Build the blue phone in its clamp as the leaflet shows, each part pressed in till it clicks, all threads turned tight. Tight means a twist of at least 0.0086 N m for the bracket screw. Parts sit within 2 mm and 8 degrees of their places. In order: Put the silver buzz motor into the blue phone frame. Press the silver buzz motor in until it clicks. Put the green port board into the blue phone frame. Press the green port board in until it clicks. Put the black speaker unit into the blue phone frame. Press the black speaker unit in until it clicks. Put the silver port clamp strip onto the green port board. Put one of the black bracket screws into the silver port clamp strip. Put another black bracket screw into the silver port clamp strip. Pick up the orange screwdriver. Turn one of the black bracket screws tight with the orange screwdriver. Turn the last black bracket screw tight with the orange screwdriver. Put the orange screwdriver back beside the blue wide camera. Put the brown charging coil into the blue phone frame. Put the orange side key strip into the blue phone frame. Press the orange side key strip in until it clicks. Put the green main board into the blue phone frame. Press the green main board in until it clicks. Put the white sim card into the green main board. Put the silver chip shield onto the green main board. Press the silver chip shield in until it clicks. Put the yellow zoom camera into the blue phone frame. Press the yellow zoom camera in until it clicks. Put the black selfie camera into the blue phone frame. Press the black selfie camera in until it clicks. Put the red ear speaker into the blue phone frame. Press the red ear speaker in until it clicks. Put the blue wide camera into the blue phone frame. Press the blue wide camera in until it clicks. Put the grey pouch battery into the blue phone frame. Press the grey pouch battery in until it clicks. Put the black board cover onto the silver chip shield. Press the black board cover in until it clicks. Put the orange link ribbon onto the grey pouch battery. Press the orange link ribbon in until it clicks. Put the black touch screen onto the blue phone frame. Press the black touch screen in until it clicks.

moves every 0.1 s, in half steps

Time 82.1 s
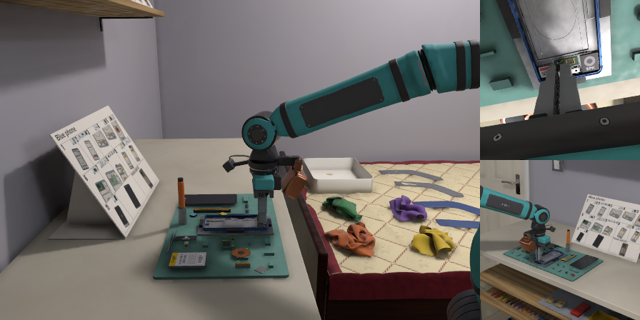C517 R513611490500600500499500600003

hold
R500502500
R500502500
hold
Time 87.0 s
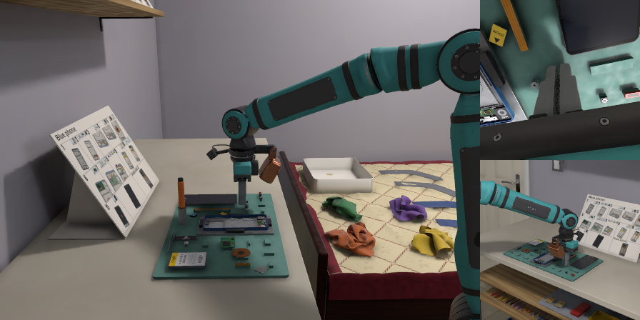C517 R501613523500600500499500600003

R504502498
R506500498
R506500498
R508500498
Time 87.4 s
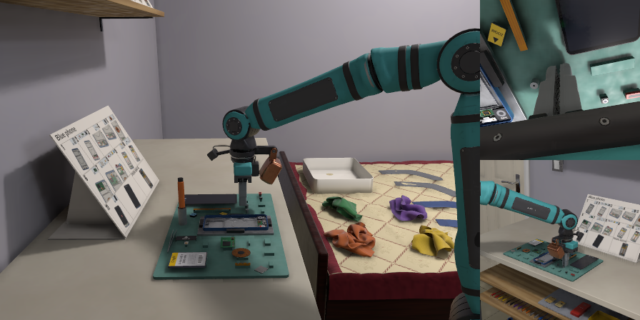C517 R501613522500600500499500600003

R508500498
hold
R506500498
R506500498
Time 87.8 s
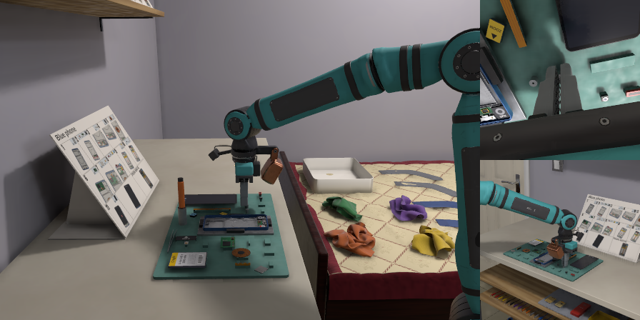C517 R502613522500600500499500600004

hold
R504498498
R500496498
R500494498
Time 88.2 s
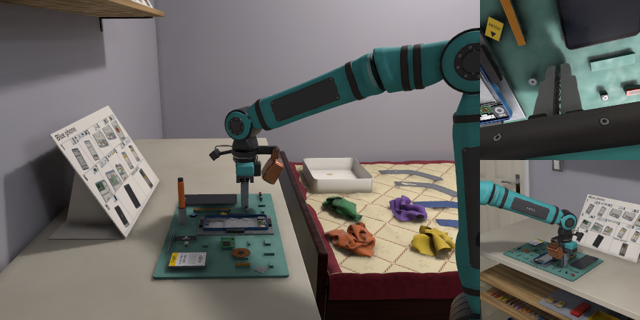C517 R502613522500600500499500600004

R500490498
R500482498
R500474498
R500476498
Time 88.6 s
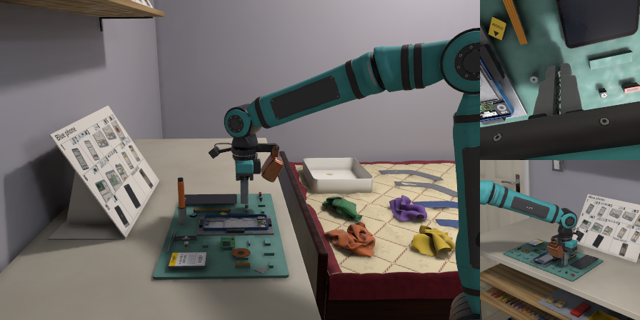C517 R502611522500600500499500600004

hold
hold
R502498500500500500497
hold
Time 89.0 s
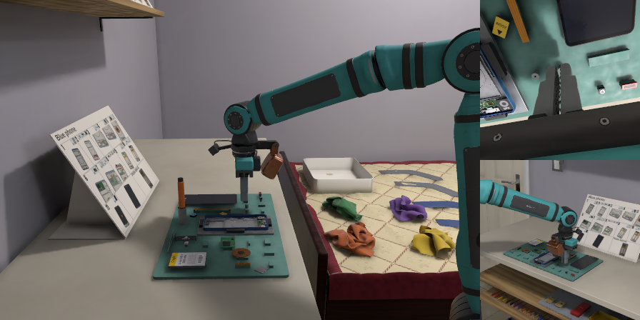C517 R502610522500600500499500600004

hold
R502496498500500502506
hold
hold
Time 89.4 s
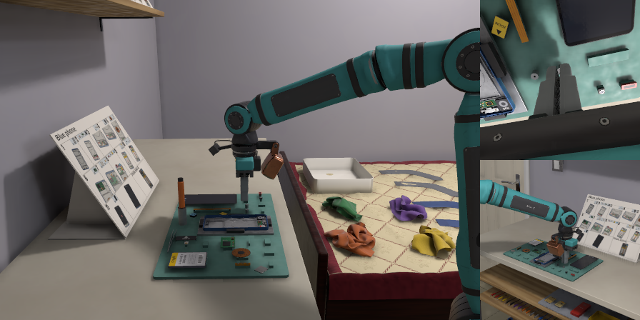C517 R502610523500600500499500600003

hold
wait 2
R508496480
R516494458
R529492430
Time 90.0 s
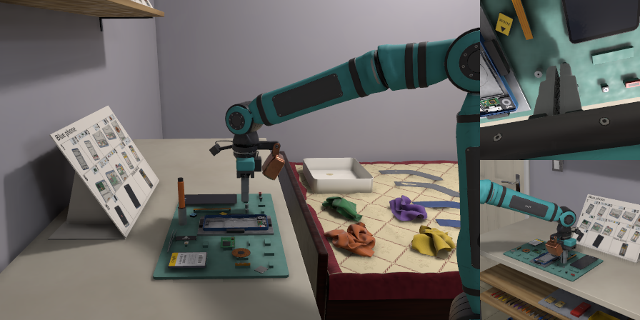C517 R503610521500600500499500600003

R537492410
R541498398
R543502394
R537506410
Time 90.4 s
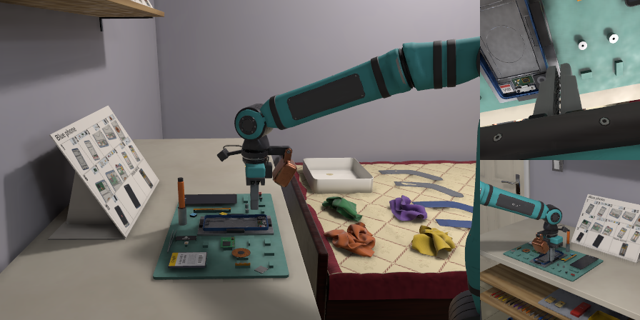C517 R510609504500600501499499600003

R529506432
R516504460
hold
hold
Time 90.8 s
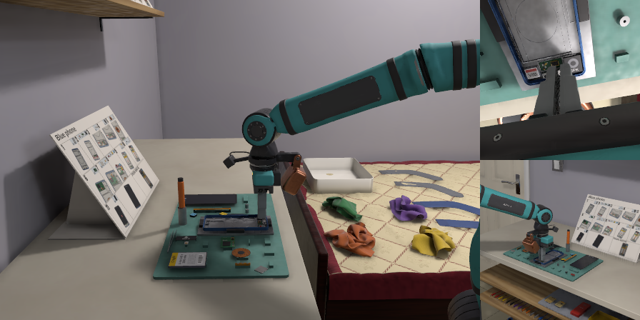C517 R513610495500600500499500600003

hold
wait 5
R502500500
R502504500
R502506500
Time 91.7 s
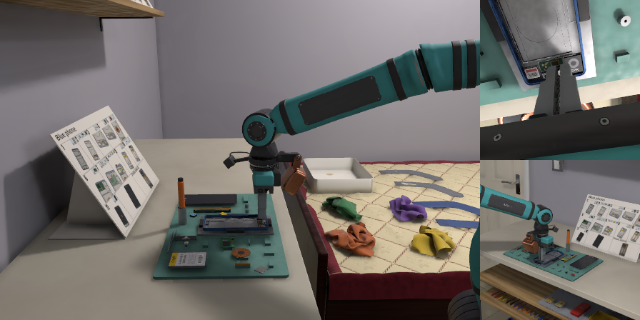C517 R513611495500600500499500600003

R502506498
hold
R502502498
hold
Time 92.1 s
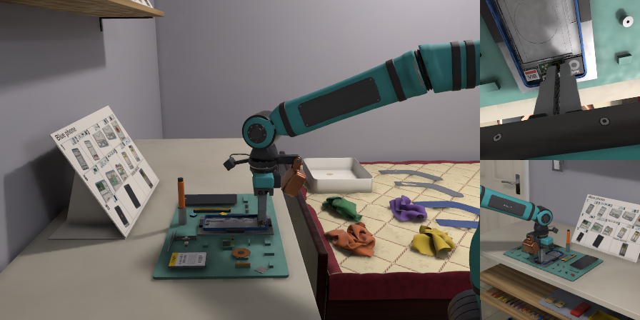C517 R513612495500600500499500600003

R502502500
hold
R502502500
hold
